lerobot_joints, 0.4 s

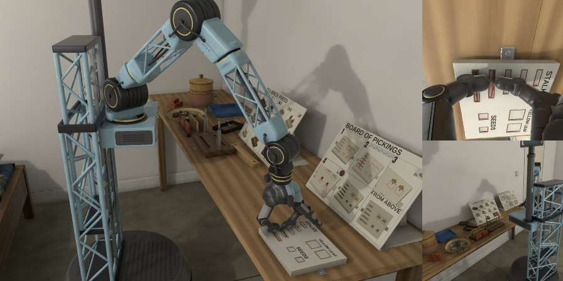R joints 50 48 8 97 -3 34 -55, 576 -488 807, 7 3 -100, 98 20 8, 8, tips 0 -17 158, 30 124 157, 0 14 160, -30 118 163. Torso joints 491. Base. Camera 249 -1472 1520, 9 92 -38, 100 -10 1
{"j1.pos": 50.5, "j2.pos": 48.1, "j3.pos": 7.6, "j4.pos": 96.8, "j5.pos": -2.8, "j6.pos": 33.6, "j7.pos": -54.6, "grip.pos": 5, "thumb_x.pos": 0.0, "thumb_y.pos": -16.9, "thumb_z.pos": 158.0, "index_x.pos": 30.3, "index_y.pos": 124.3, "index_z.pos": 157.0, "middle_x.pos": 0.0, "middle_y.pos": 14.1, "middle_z.pos": 160.1, "ring_x.pos": -30.3, "ring_y.pos": 117.7, "ring_z.pos": 163.0, "t1.pos": 490.9, "forward.pos": 0.0, "left.pos": 0.0, "turn_left.pos": 0.0}

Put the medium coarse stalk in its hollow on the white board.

{"j1.pos": 49.3, "j2.pos": 42.3, "j3.pos": 8.6, "j4.pos": 102.0, "j5.pos": -2.9, "j6.pos": 34.2, "j7.pos": -54.4, "grip.pos": 5, "thumb_x.pos": 0.0, "thumb_y.pos": -16.6, "thumb_z.pos": 157.9, "index_x.pos": 30.3, "index_y.pos": 123.7, "index_z.pos": 157.6, "middle_x.pos": 0.0, "middle_y.pos": 13.9, "middle_z.pos": 160.1, "ring_x.pos": -30.3, "ring_y.pos": 121.2, "ring_z.pos": 159.6, "t1.pos": 490.9, "forward.pos": 0.0, "left.pos": 0.0, "turn_left.pos": 0.0}
